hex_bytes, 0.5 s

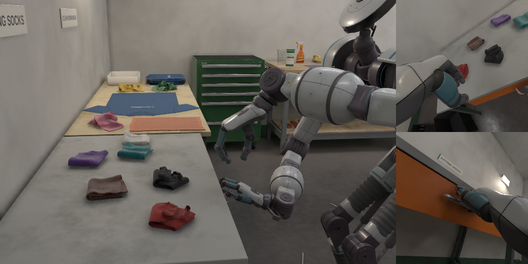R 98 728 1351, -89 46 5, -44 -87 21, 0, tips 83 118 98, 33 101 130, 7 105 137. L 120 419 1088, 0 100 0, 98 0 20, 34, tips 21 -31 153, 30 -85 154, 6 -85 155. Base. Camera 1394, 0 30 95, 100 -1 0

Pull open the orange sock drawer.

7D1732859800800800FFF800800800800800800800800800800800800800800800B74800800800800800800800800800800800800
